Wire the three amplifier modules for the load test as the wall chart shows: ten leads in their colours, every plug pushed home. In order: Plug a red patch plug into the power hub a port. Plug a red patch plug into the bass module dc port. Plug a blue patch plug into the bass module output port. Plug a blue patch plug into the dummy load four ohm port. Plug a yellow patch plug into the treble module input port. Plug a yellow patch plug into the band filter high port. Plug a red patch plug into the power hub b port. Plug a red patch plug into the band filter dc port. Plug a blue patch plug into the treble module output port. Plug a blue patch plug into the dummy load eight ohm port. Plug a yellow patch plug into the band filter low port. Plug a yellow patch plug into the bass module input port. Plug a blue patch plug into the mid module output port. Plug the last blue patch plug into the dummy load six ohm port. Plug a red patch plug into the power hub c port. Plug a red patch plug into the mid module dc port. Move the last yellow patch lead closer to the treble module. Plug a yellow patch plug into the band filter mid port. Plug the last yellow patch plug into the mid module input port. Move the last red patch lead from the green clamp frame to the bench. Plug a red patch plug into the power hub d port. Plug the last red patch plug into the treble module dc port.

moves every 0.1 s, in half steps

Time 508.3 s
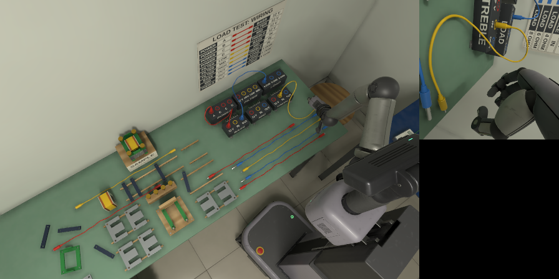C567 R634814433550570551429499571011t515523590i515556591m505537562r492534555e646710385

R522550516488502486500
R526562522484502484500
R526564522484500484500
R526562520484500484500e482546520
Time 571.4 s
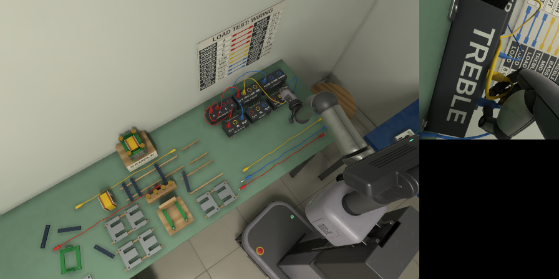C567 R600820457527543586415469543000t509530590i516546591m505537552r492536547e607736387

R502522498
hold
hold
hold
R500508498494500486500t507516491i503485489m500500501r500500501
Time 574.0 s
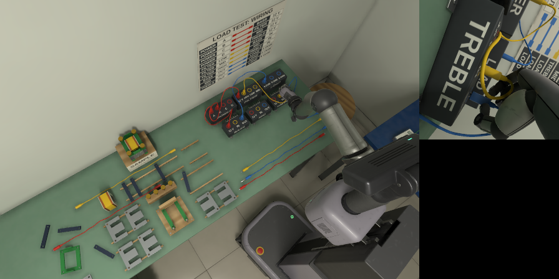C567 R600818457535545582411489545001t514528589i516547591m505537560r492534553e604729385

hold
Rt501509497i501492496m500500497r500500498
Ri502491496r500500498
Rt502510496m500500497r500500498
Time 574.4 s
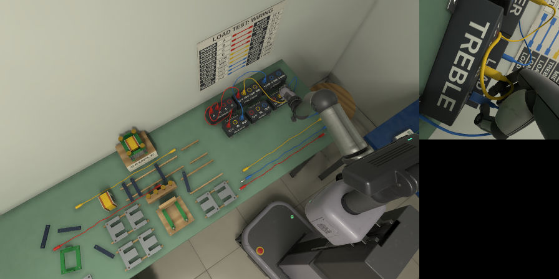C567 R600818457535545582411489545001t514528590i517547592m505537557r492534550e604729385

Ri502490495r500500498
Rt501511495i500488493m500500498r500500498
Rt502514493i501486491m500500498r500501498
R498504496504500506500m500501498
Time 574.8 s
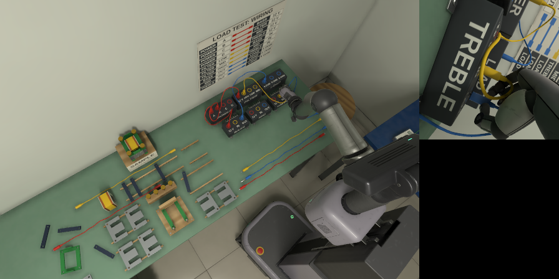C567 R600818457535545582411489545000t514529590i515547592m505537554r492534548e604729385

R498506496506500512500t502515492i503486491
R500510494508500514500i503485491r500501499
R504512494508500514500t504517491i504484489
R506514498506500512500t504518490i504482488
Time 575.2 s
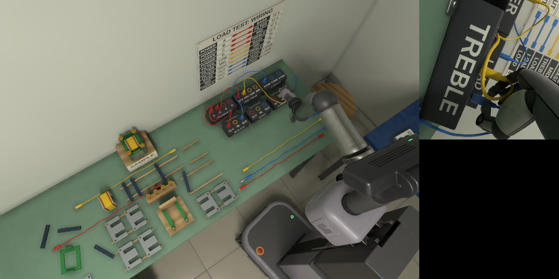C567 R600818457532544584412480544001t512529590i515547592m505538553r492536547e605731386

R506516502506500512500i504482487
R502518504504500510500
R498518504504500510500
R496518500504500510500
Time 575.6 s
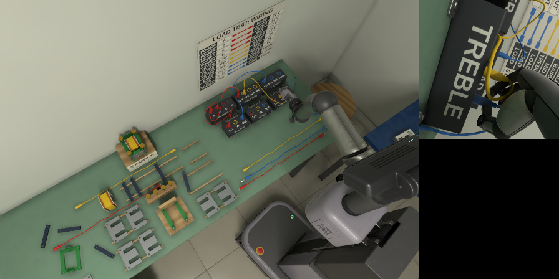C567 R600819457529544585414474543000t511529590i516547592m505538553r492536547e606734387

R498520496504500508500
R500522494504500506500
R504524494
R504522498
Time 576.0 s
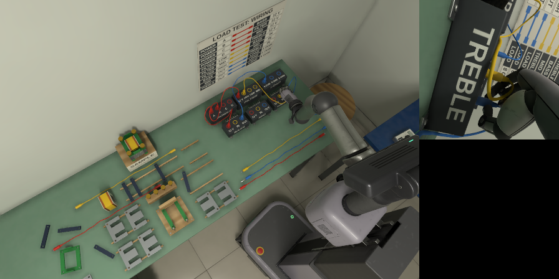C567 R600819457528543586415469543000t509530589i515547592m505538553r492536547e607736387

R502522500
hold
hold
hold
R500508500492500488500i504482487
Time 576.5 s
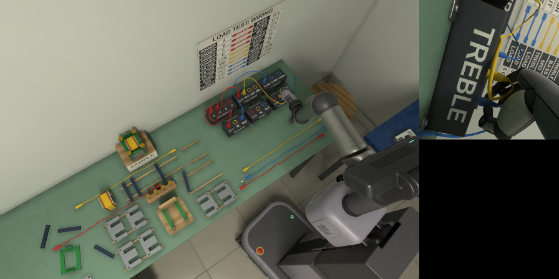C567 R600819457527543586415468543000t509530589i515547592m505538553r492536547e607737387

R500498500488500478500t507512494i503487491m500500502r500500502
R500494500484498470500t505503499i500498497m500500505r500499504
R500494500486498468500t504496500i500506499m500499508r500499506
R500494500490500476500t504495501i499507500r500500505
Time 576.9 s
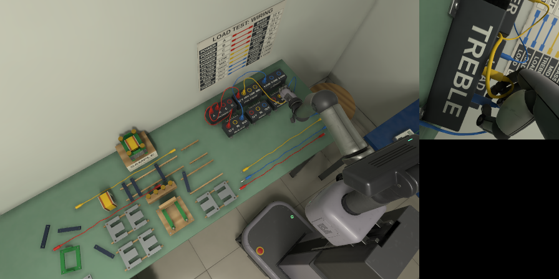C567 R600819457532546583412482544002t512529590i515549591m505537558r492535551e605732386

R500490500t503495501i499506500m500500505r500499504
R500478498m500500504r500499503
R500464500500500496500t500499500i500501500e506468496
R502450504t500501500i500499500m500500501
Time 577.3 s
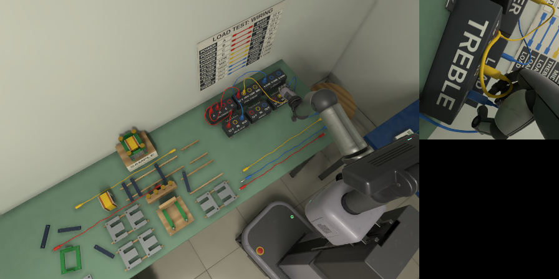C567 R600817457535546582411488545009t515524591i514555591m505537563r492534555e604728384

R506442512m500500499
R510438520
R512432526
R512424524
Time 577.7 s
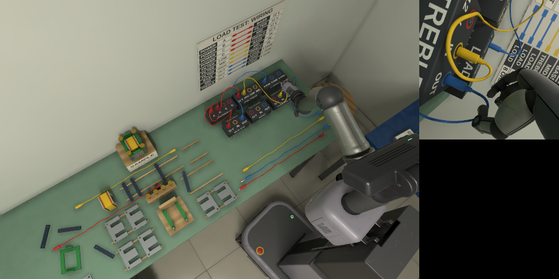C567 R601809460535545582411489544008t515525591i515554591m505536563r492534556e606721383

R508416518
R506418510
R502426506
R502448502
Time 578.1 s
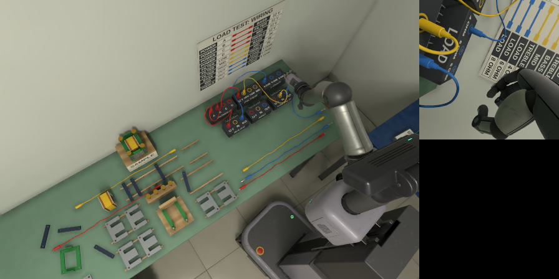C567 R603796463535545582411489544008t515525591i515554591m505536563r492534556e608712381

hold
hold
hold
hold
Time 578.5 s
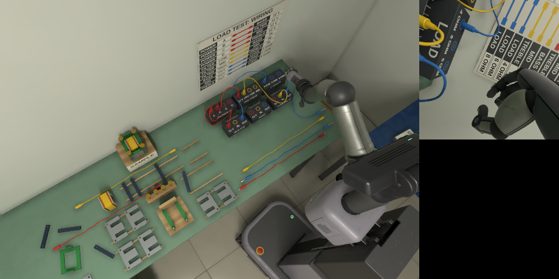C567 R603792463535545582411489544008t515525591i515554591m505536563r492534556e609709379

R514498482498506502500t500498500i500502500
R528498466496510502500
R547500445492518504500
R561504429488524506500e518466486
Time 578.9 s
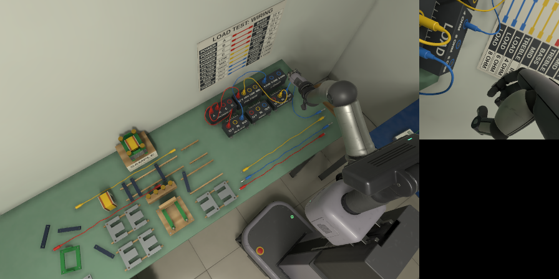C567 R608792458539548578414489550010t515524591i515556591m505536563r492534556e609707378

R577516413484530508500
R585530403482534510500
R589550401480538510500
R587566403480540510500
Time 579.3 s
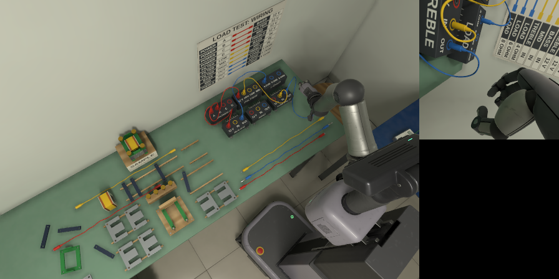C567 R621798444549557565425490565010t515523591i515556591m505536563r492534556e613703377

R579582411480540508500
R571594421482538508500
R555596437484534508500e515560540
R543590451486530508500
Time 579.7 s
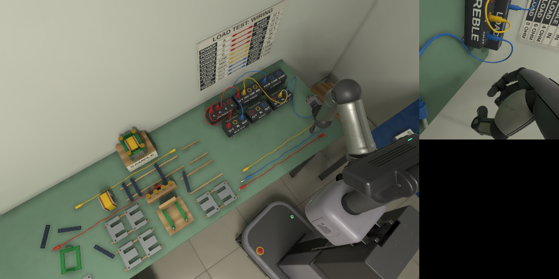C567 R632813432558565549440494580010t515523591i515556591m505536563r492534556e614709382

R530576466488524506500
R522560474490518504500
R512538484
R506520490496506502500
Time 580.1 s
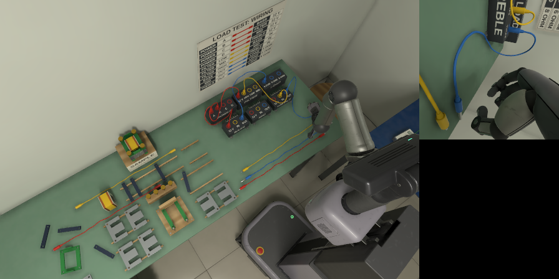C567 R636822428561569540448497585010t515523591i515556591m505536563r492534556e615717386

hold
hold
hold
hold
R508508506492500494500
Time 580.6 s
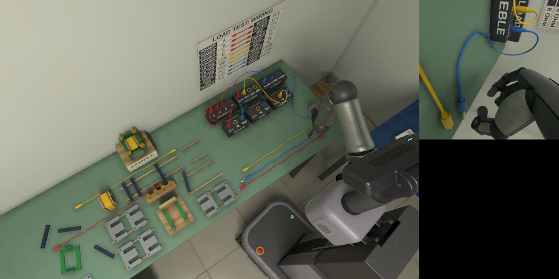C567 R636823427561570539448497586010t515523591i515556591m505536563r492534556e616718386

R516520512484500488500
R524528518476500484500
R526534518474500484500
R520534514478500488500
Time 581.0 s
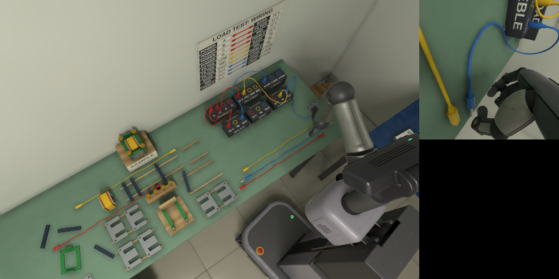C567 R640827430566569530449511585010t515523591i515556591m505536563r492534556e614720386

R514532508484500492500
R508528504
R504524502
R498516504
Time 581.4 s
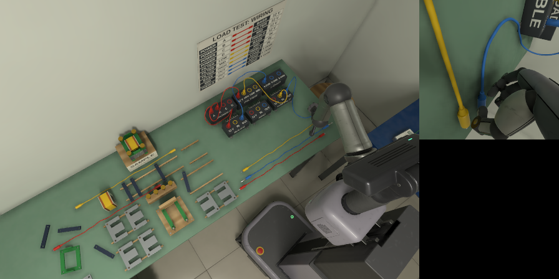C567 R641832431568569527449517584010t515523591i515556591m505536563r492534556e614723387

R494508508
R492502510
R490498512502500500500
R490498512508500504500
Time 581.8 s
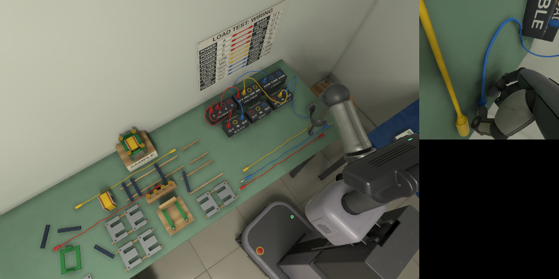C567 R640833433568568527449517584011t515523591i515556591m505536563r492534556e613725388

R490498512516500508500
R494502508524500514500
R498506504528500516500
R500508498522500514500
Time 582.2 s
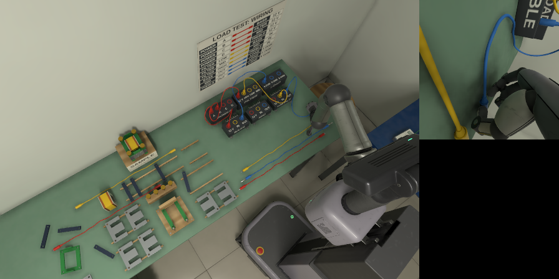C567 R639833434563569535449504586011t515523591i515556591m505536563r492534556e615727389

R500506498516500510500
hold
Rt500499500
hold
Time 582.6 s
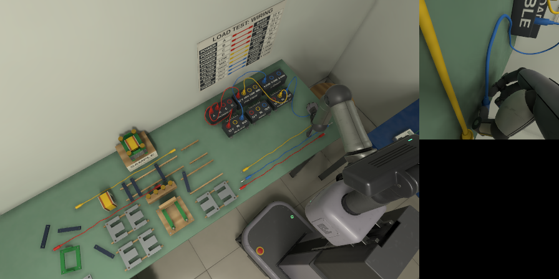C567 R639834434561569538449498586010t514523590i515556591m505536563r492534556e617729390

Rt501504500i500496500
hold
R500502498i500495501
Ri501495500
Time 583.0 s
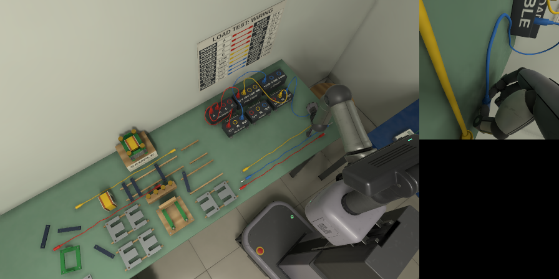C567 R639834435561569539449497586006t514526590i515553592m505536563r492534556e617729390

Ri501495500
Rt501502501i501494500
Rt500497501
Rt500497500i500494500
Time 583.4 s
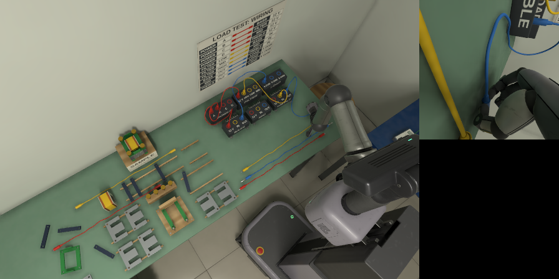C567 R639833435561569539449497586003t514527591i515550592m505536563r492534556e617729390

Rt500500499i500498498
Rt501506498i501495497m500500498r500500499
Rt502510496i502492495m500500497r500500497
Rt502509496i502491495
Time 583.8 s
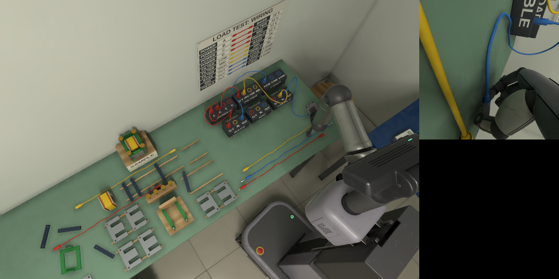C567 R639834435561569539449497586002t514528590i516548591m505536561r492534554e617729390

R500502496m500500497r500500498e506502502
R500496496t501508497r500500498
R500486496m500500497r500500498
R494472500r500500498
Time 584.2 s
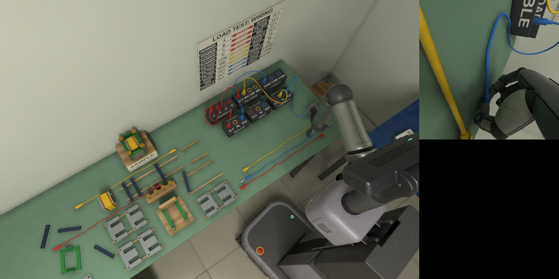C567 R639833435561570538449497586001t515529590i516548591m505536558r492534551e618728390

R488456506t501506497i501492496m500500497r500500498
R478444512t500503499i500495498r500500498
R474442516i500496498m500500498r500501498
R478454512t500503499m500501498
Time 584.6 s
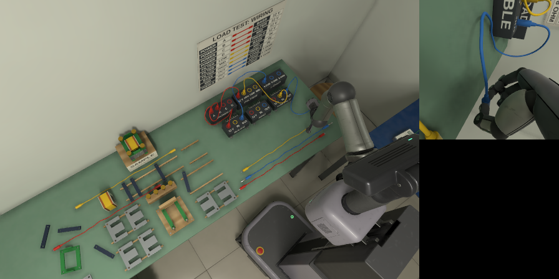C567 R636825437561570538449498586002t515528590i516548592m505537554r492534549e616722388

Ri500496498
Rr500501499
hold
hold
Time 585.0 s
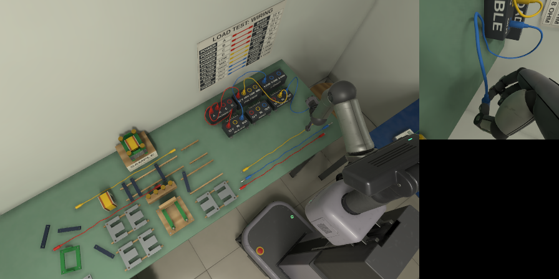C567 R635823437561569538449498586002t515528590i515548592m505537553r492535548e615719386

R492480506500504510500t501504498i501495497
R482462512498508522500t501507497i502493496
R474442520496514534500
R470432522497518542500t500508497i501492496
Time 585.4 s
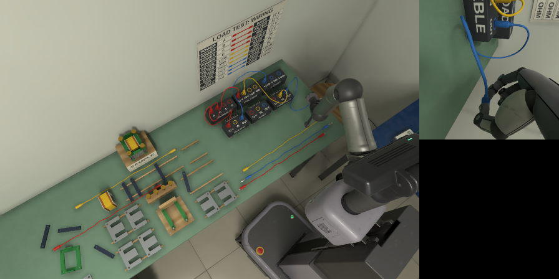C567 R632818439554576535453493588002t515528590i517548591m505537553r492536548e619714385

R468424524495520546500
R466424526495520548500t501508497r499501499e570434473
R464426528495520548500
R462430528497518548500
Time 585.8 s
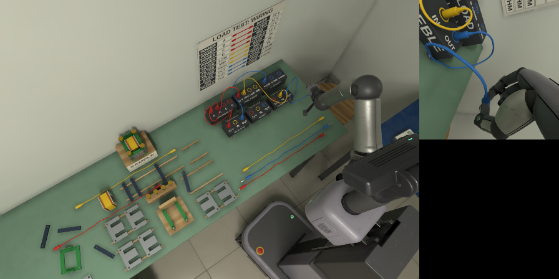C567 R626807443536589527466486593002t514528590i515548592m505537553r491536547e628703381

R460434531497518548500
R458440531495518548500
R454444535495520548500
R452450535495520548500
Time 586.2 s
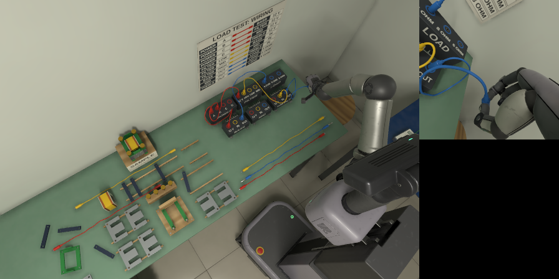C567 R619798448515596522480481596002t514528590i515548592m505537553r491537547e635699378

R450456537497520548500
R449462539497520548500t501509496i502491495
R447466541497520548500t501508496
R445472543495520548500t501510495i502490494
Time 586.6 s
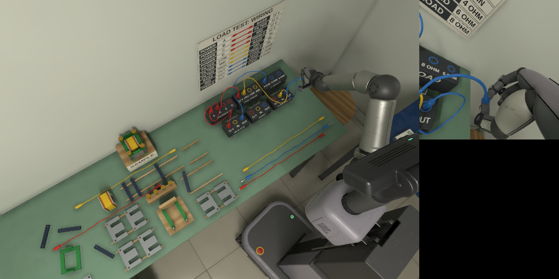C567 R612793454495598519494481598002t514528590i516548592m505537553r491537547e639699378

R441478543495518550500t502511494i502489493
R439482545495518550500t502513493i502487492
R437488545497520548500t502515492i503486491
R437492547497520548500t502517491i503484489
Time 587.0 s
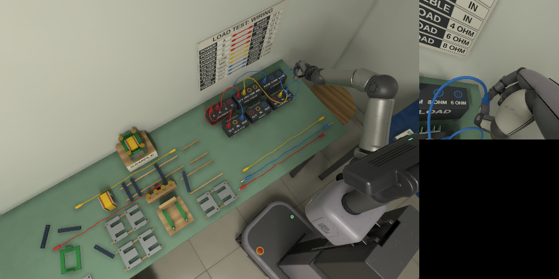C567 R602790460471594517508484598002t514528590i515548592m505537553r491537547e640703381

R435494547497520548500t503517490i504484488
R435496547495520548500
R435502547495520548500
R435514545495518548500
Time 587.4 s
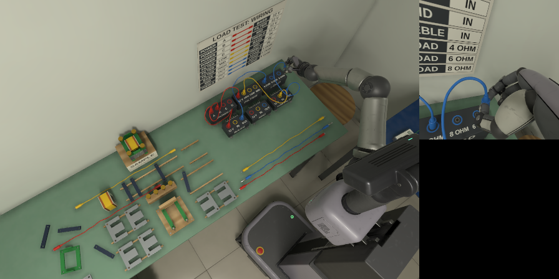C567 R591790468450585519522492597002t515528590i515548592m505537553r491537547e640711386

R441534541497516544500
R454556533498514536500
R472564522498512524500
R488564512
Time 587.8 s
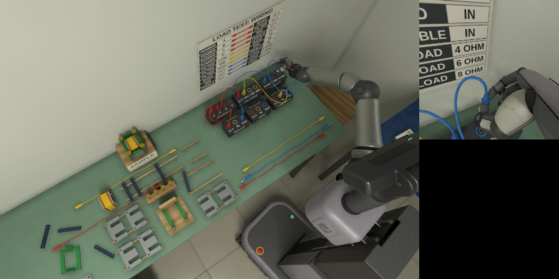C567 R581798474435573521531500595002t515528590i515548592m505537553r491537547e640725391

R496554504
R498544500t501513493i503487492m500501499
R498528498502500502500t500508496i502491495
R500514498i502492495
